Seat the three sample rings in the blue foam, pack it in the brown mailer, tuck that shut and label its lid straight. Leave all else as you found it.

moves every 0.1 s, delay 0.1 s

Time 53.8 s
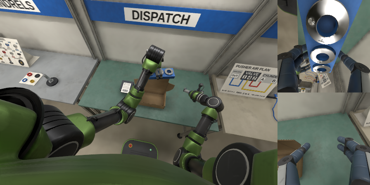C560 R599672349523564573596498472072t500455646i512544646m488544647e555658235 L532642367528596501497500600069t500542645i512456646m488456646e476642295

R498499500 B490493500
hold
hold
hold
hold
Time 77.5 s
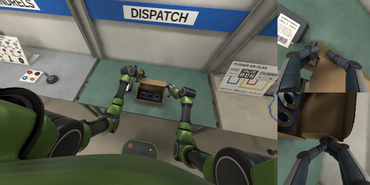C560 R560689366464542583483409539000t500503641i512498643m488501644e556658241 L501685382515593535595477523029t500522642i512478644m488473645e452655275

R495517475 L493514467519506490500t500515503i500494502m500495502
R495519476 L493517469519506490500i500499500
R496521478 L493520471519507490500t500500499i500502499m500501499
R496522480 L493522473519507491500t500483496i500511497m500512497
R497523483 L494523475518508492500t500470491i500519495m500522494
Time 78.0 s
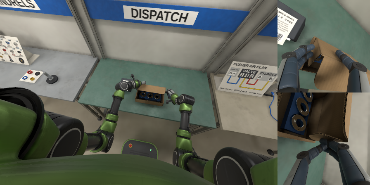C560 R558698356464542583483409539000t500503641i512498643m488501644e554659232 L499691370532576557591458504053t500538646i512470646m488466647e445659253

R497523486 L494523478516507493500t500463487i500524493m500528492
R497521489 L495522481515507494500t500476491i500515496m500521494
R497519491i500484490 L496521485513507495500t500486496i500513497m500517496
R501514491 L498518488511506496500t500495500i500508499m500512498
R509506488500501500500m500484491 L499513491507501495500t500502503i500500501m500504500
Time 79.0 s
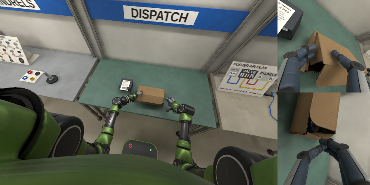C560 R558701341468542585485409540000t500503641i512497643m488501644e549657215 L496702362544554571584446489053t500536645i512466646m488465647e443658242

R445487483500512500500 L499503499504496492500t500509500i500497500m500497500
R436497497501512500500 L499505499504496490500t500508500i500495500m500497500
R432503506501512501500m500485492 L500508500504495490500m500498500
R431505509501512501500i500486492 L500508499504495491500t500503500
R431506509500512501500 L500506499t500504500
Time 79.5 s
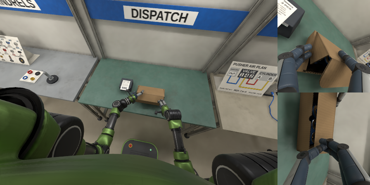C560 R533698338485542589493409542000t500503641i512497643m488501644e557656210 L496704363546544577576436491072t500550645i512459646m488461646e443658243

R437507509500511500500t500517488 L500505499501498497500t500489500i500509500m500506500
R455512511500508500500i500487492 Lt500476498i500517498m500513499
R475517513t500518488i500486492 Lt500465494i500524496m500521497
R493519517m500485491 Lt500476496i500515497m500515498
R501518519500500501500 Lt500484497i500513498m500516498
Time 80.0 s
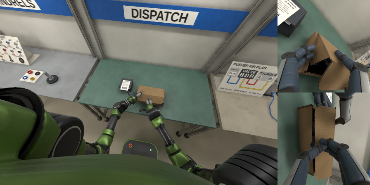C560 R516703342495542590497409542000t500503641i512497643m488501644e557658222 L497705363546542578575434492035t500528643i512478644m488473645e443658243

R504513521i500486491 Lt500497500i500506500m500511499
R504511519t500520486i500484490m500484491 L500499498500502501500t500500501i500502501m500506500
R503512512t500520485 L500501498500508504500t500502500i500497500m500499499
R501513504 L500503498500515509500t500499499
R500510497t500520486m500485492 L499505498498522514500t500500499i500496500m500497499
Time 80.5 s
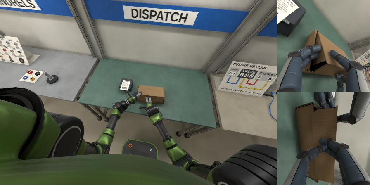C560 R517709349495542591497409542000t500503640i512497643m488500642e554659227 L497705363550543575576437486028t500525643i512483643m488476645e444658245

R499506495 L500505497497525518500t500499500i500498500
R499503495 L500505497496524521500t500501500i500498500m500499500
R499499493 L500505497495521522500t500503500i500497500m500497500
R499495485 L499504497496515520500i500497500m500496501
R503490477 L500503498496510518500i500499500m500495501
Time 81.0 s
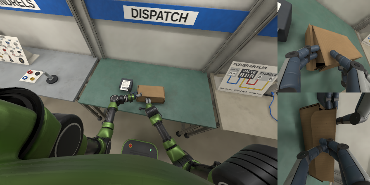C560 R516710346494542590497409542000t500503641i512497643m488500643e555658225 L497707361557559558582455465031t500526643i512479643m488477644e445659253

R514485470 L501501498497507519500m500494502
R525482468 L502501498497505521500m500493502
R530483471 L502500498498504522500t500499500m500492502
R526486478 L501500498499503523500t500500499i500499500m500491502
R516491487 L501499498499501523500m500495500
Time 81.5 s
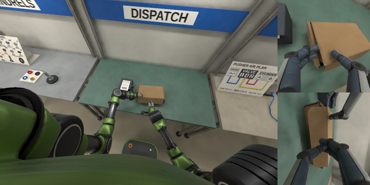C560 R523704335494542590497409542000t500503641i512497643m488500643e560657212 L497708361542575550588478459035t500527643i512479643m488472645e445659256

L501499498500500523500t500501500i500498500m500500499
L501501498501499523500m500502499
L501503498502499523500
L502504499502500523500
L502506498502501522500
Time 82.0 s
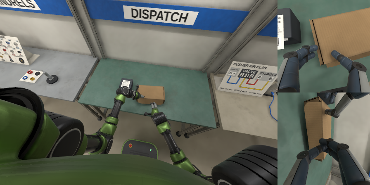C560 R526703333494542590497409542000t500503641i512497643m488500643e561656210 L497709361513585551590511459038t500529642i512477643m488471645e446658257

R500500499 L502508498502502520500
L500509498502501517500t500500501
hold
hold
Lt500502502
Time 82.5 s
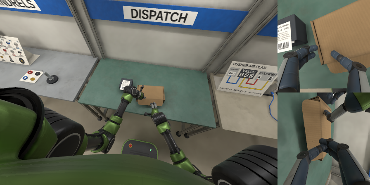C560 R526703334494542591498409542000t500503641i512497643m488500643e560656211 L497708361498584554586529458036t500526641i512477643m488471645e448658260

L495510499
Lt500503503
hold
Lt500504503
hold
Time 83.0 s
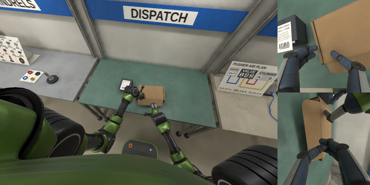C560 R526703334494542591497409542000t500503641i512497643m488500643e560656211 L498708361498584554586529458035t500526642i512477643m488471645e448658260

R498500503
Lt500505502
hold
Lt500505503
hold
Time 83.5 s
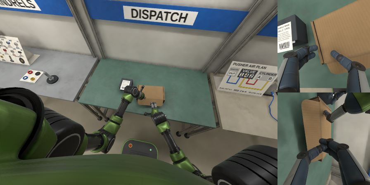C560 R526703334494542591497409542000t500503641i512497643m488500643e560656211 L498708361498584554586529458036t500527642i512477643m488471645e448658260

Lt500505503
Lt500506502
L495508500
L495501500499500501500
L496497500499499497500
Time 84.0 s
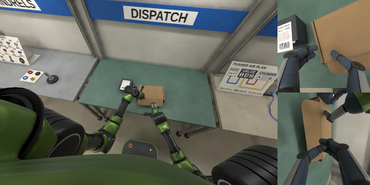C560 R526703334494542591497409542000t500503641i512497643m488500643e560656211 L497708361498584554586529458037t500528643i512477643m488471645e448658260

R499500500 L497496500500497490500
L500496499500495484500
L501496500501494480500t500501500
L501496500501494478500
L501497500501493477500t500499499
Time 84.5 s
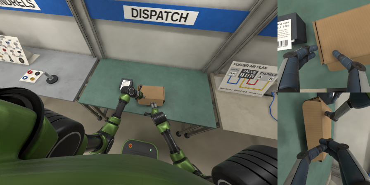C560 R526703333494542590497409542000t500503641i512497643m488500643e561656210 L497707360512584553593510464041t500532644i512477643m488471645e446658256

L501498501501493477500t500498499
L500498501502492478500t500498499
L500498501503491478500t500499499i500499500m500499500
L500497500504489479500
L500497499505488479500t500503501i500493502m500497501
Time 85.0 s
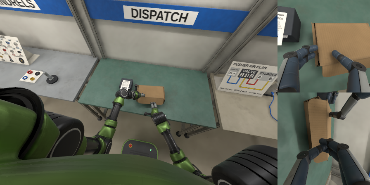C560 R526703334494542590497409542000t500503641i512497643m488500643e561656210 L498706361530577557595483473039t500530643i512476643m488471645e444659250

L500496500506487480500t500506502i500492502m500496501
L499497500507487481500t500508502i500491502m500495501
L499497501507487481500t500505502i500493502m500496501
L499497500507486481500t500504501i500494501m500496501
L500497500507486481500
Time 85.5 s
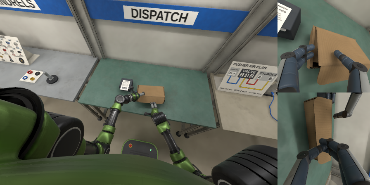C560 R526703334494542590497409542000t500503641i512497643m488500643e561656211 L499704362538562568590458487054t500537645i512466646m488465646e443658243

L500497500507486483500t500502500i500496500m500497500
L499497500506487484500
L499498500505490488500m500498500
hold
hold
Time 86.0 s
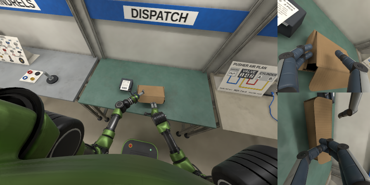C560 R526703334494542590497409542000t500503641i512497643m488500643e561656211 L498703363538548579580440498060t500539646i512462646m488462647e441658240

hold
hold
hold
R494502502500498500500t500516489i500487492m500487493
R489504504500496500500t500506496i500496497m500495498
R484506507500495500500t500485504i500515503m500513503
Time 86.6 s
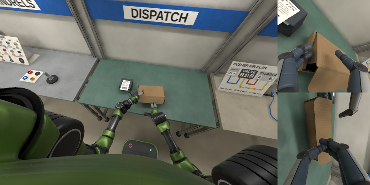C560 R524704335492542590496409542000t500502641i512498643m488501644e560657212 L498703363537547580579439499060t500539646i512462646m488462647e441658240

R483507507500494500500t500487505i500512504m500509504
R483507508500494500500t500480504i500519503m500516503
R483507508500494500500t500486505i500511503m500509503
R486506513500495500500t500480504i500518503m500513501
R490504519500496500500t500482501i500518501m500516500
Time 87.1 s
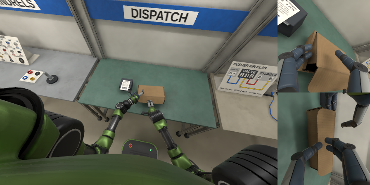C560 R517707339485542589493409542016t500482645i512516647m488516647e559658217 L498703363537547580579439499060t500539646i512462646m488462647e441658240

R495501525t500476500i500524500m500523500
R499499528t500473499i500524500m500524500
R500492523t500480499
R501484516t500486499
R501477509t500492500
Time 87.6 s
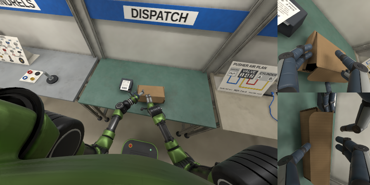C560 R517704348484542589493409542073t500452645i512542647m488542647e555658225 L498703363537547580579439499060t500539646i512462646m488462647e442658240

R501473505
R501472504t500500501i500501500
R500475502t500502500
R500485493t500504500
R499495482i500497500m500497500
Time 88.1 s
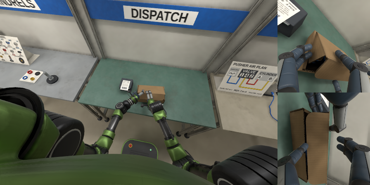C560 R517695349484543589493409542075t500450645i512543647m488542647e554659226 L498703363537546580579439499061t500539646i512462646m488462647e441658240

R498500472t500506501
R497500469t500510501i500493500m500493500
R496498475t500513500i500488500m500488500
R496499484t500512500i500488500m500488500
R496500492t500512500i500488500m500488500
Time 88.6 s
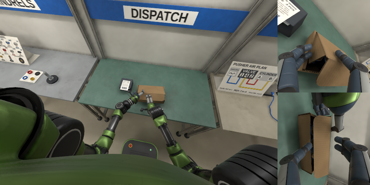C560 R516695340484542589492409542051t500464646i512532647m488532647e558658218 L498703363537546580579439499061t500540646i512462646m488462647e441658240

R496500497t500505500i500495500m500495500
R496499499t500505500i500494500m500495500
R496499499t500505500i500495500m500495500
Rt500505500i500494500m500495500
Rt500505500i500494500m500495500
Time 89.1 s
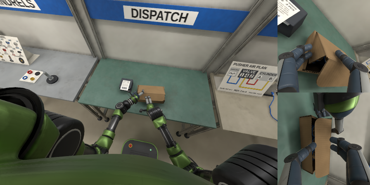C560 R514695339484542589492409542030t500474646i512521647m488522647e558658218 L498703363537547580579439499061t500540646i512462646m488462647e441658240

Rt500505500i500494500m500495500
Rt500505500i500494500m500495500
Rt500505500i500494500m500495500
Rt500505500i500494500m500495500
Rt500505500i500494500m500495500
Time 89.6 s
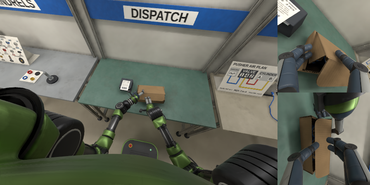C560 R514695339484542589492409542015t500482646i512513647m488515647e558658218 L498703363537547580579439499061t500540646i512462646m488462647e441658240

Rt500505500i500494500m500495500
Rt500505500i500494500m500495500
Rt500505500i500494500m500495500
Rt500505500m500495500
Rt500505500m500495500
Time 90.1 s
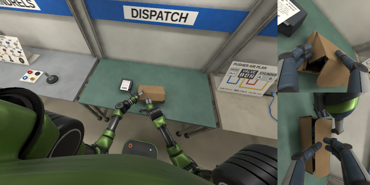C560 R514695339484542589492409542000t500489646i512505647m488508647e558658218 L498703363537547580579439499061t500540646i512462646m488462647e441658240

R500499497t500505500m500495500
R501499497t500501499i500499499m500499499
Rt500508496i500494497m500494497
Rt500517491i500486493m500486493
Rt500526484i500479488m500479489
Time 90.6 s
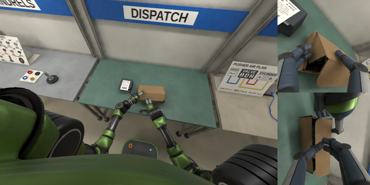C560 R514695339484542589492409542000t500496643i512501645m488502645e558658218 L498703363537547580579439499061t500540646i512462646m488462647e441658240

Rt500526483i500478487m500479488
hold
R500502502t500521485 L500500499501500498500t500502500i500498500m500498500
R500507508t500521486 L500502499502500496500
R500512513 L500504499503499494500t500504500i500497500m500497500
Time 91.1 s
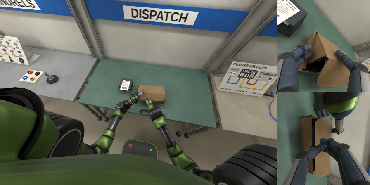C560 R514696340484542589492409542000t500500641i512499644m488500644e558658219 L498703363538545581578437498063t500541646i512461646m488461647e442658241

R500515514 L500506499504498494500
R500516512 L499506499503497495500t500501500
R501515510 L500505499502498497500
R502514510 L501504499m500496501
R502513511 Lm500494501
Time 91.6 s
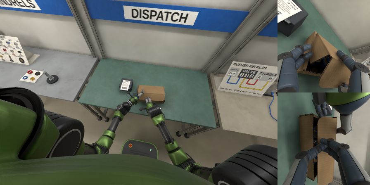C560 R515703346484542589492409541000t500500641i512499644m488499644e556658223 L498704363538540584574433498065t500543646i512459646m488463646e442658242

R502511512 Lm500493501
R502509514t500520486 Lm500492501
R502508515i500482489 Lm500491501
R502507516 L501504499
R501505515 Lm500490501
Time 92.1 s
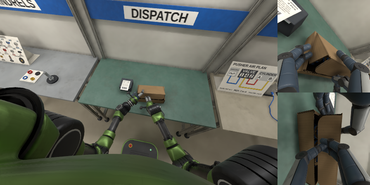C560 R515706351484542589492409541000t500500641i512499644m488499643e554659228 L498704363538540584575433498065t500543646i512459646m488462646e442658242

Lm500489501
Lm500488501
hold
Lm500487501
Lm500486501
R501501501 L501505499499501499500t500497500i500503500m500494501
R500505499 L501506499499506502500t500495500i500504500m500502500
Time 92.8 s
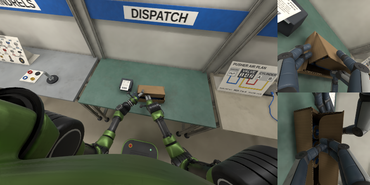C560 R515707353484542589492409541000t500500641i512499644m488498643e553659230 L498704363538539584574433497066t500543646i512459646m488462647e442658242

R500509496 L501507499498513506500t500487498i500510499m500510499
R500511493 L501508498497521511500t500479495i500516497m500517497
R500508492 L502508498495525515500t500469491i500523495m500524495
R500504494 L502508498494526519500t500476493i500517496
R500501494m500485491 L500507497493524521500t500488496i500509498m500513497
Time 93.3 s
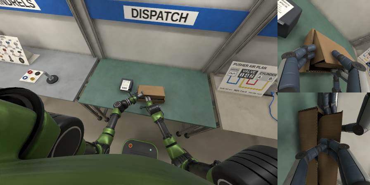C560 R515710350484542589492409542000t500500641i512499644m488497643e554659228 L499706362550547572580443482027t500521641i512478643m488475645e444658246

R500496488 L499505497493518520500t500503501i500498501m500499500
R502491480 L500505496494513519500t500505502m500496501
R513486474 L502505495494509520500t500506502i500496501m500494501
R526483471 L503505494494507522500t500506502i500495501m500494501
R533482474 L504506494494506524500
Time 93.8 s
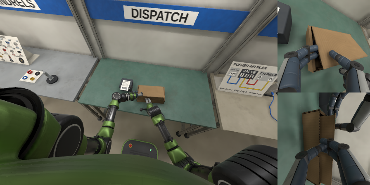C560 R517708344484542589492409542000t500500641i512499644m488497643e557658220 L499706362550565557587463467031t500524642i512476644m488475645e445659253

R532485479 L504508495495504525500t500504501
R522490487 L504510495496503525500
L503512494496501526500t500505502i500499500m500498500
R504498498 L502515493497500527500t500506503i500499500
L501517493497500527500t500508503i500498500
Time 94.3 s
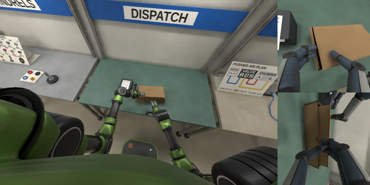C560 R526703338484542589492409542000t500500641i512499644m488497643e558657213 L499704363529580552593490465035t500525641i512473645m488471645e446659257

L501522492498501528500t500509504i500499500
L501526492498501528500
L500529492498502526500t500511505
L498531492498502523500t500514506
L497521496499501517500t500515506
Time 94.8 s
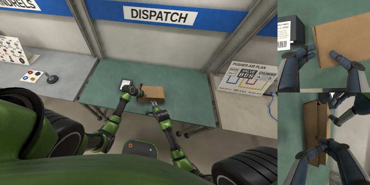C560 R526703338484542589493409541000t500500641i512499644m488497643e558657213 L500706363502585552592519465034t500522640i512472645m488470645e448658261

Lt500518506
L494522496498500507500t500520506
Lt500522506
Lt500524507
Lt500526507
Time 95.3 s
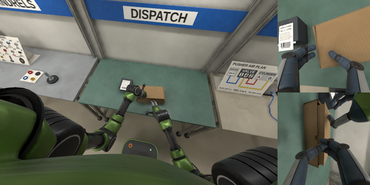C560 R526703338484542589493409541000t500500641i512499644m488497643e558657213 L500705363495584553589527465033t500521640i512472645m488470645e449658263

Lt500527506
Lt500527505
R499501504 L494524497t500528505
R499502505 Lt500528505
R499502505 Lt500529505
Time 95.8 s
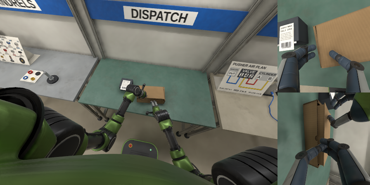C560 R526703338484542589492409541000t500500641i512499644m488497643e558657214 L500705363495584554589527465035t500523641i512472645m488470645e449658263

Lt500530504
hold
Lt500531504
hold
Lt500531504
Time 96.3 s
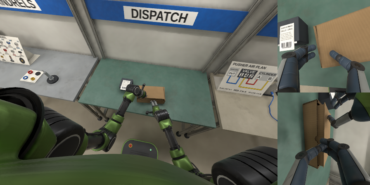C560 R526703339484542589492409541000t500500641i512499644m488497643e558657214 L500705363496584553589527465036t500524642i512472645m488470645e449658263

L496519496t500531503
L496509496
L496503495498499501500t500533503i500499500m500499500
L497501494499498496500t500531503
L499501493500496489500t500530501
L500502493502494484500i500498500m500498500
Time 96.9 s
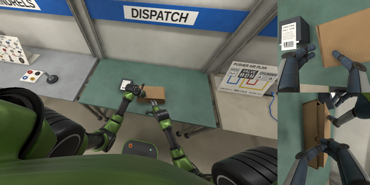C560 R526703338484542589492409542000t500500641i512499644m488497643e558657212 L499703361498585552592522467053t500540645i512471645m488470645e449658259

L499503493502493481500t500518499
L499502495503492480500t500510500i500496502m500496502
L498500497503492479500t500489501i500502501m500503500
L498498497504491479500t500469499i500511499m500513498
L497497497503491480500t500466496i500515496m500517496
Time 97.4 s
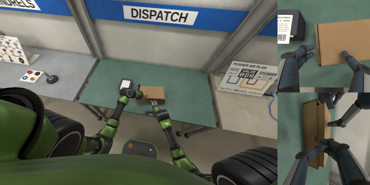C560 R526703338484542589492409542000t500500641i512499644m488497643e558657213 L498703360516582556597496477055t500543645i512472646m488471645e444659251

L497498497503492482500t500500501i500493501m500494501
L498499498502495486500t500506501
L498500499502497492500
L499500499m500494501
hold
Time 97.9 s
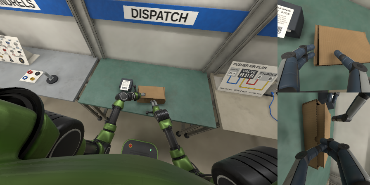C560 R526703338484542589492409542000t500500641i512499644m488497643e558657213 L498703359526576559597479484054t500537645i512466647m488466646e443658246

hold
hold
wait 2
L501500498
hold
hold
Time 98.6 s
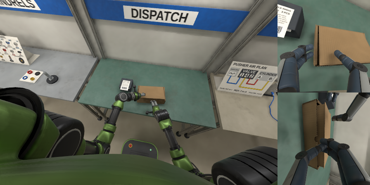C560 R526703338484542589492409542000t500500641i512499644m488497643e558657213 L498703359526576559597479485054t500537645i512465647m488465647e443658246

hold
R500501500
R499508505
R497516511500499500500 L500500499
R496521516
R496521518
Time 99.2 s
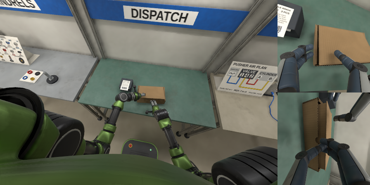C560 R526707341483542589492409542000t500500641i512499644m488497643e557658216 L498703359526576559597479485054t500537645i512465647m488465647e443658246

R498514518500499500500
R500507516
R501499512
R500493508
R500490505
